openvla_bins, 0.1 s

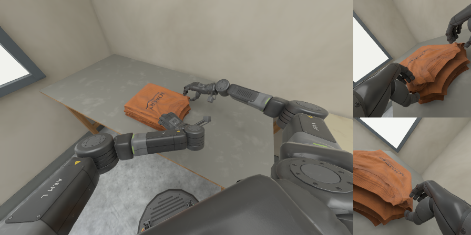R 75 -131 743, -39 39 83, -76 -65 -5, 38, tips 15 20 124, 21 74 125, 4 74 125, -12 74 122, -28 76 109. L -31 33 606, -21 28 94, 61 78 -10, 38, tips 15 -21 125, 21 -73 125, 4 -73 125, -13 -74 122, -28 -76 109. Base. Head -22 48. Camera 575, 1 -64 -77

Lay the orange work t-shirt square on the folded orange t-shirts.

132 129 126 125 132 126 102 128 128 128 128 128 128 128 128 128 128 128 128 128 128 128 132 129 126 123 134 126 102 128 128 128 128 128 128 128 128 128 128 128 128 128 128 128 128 128 128 128 128
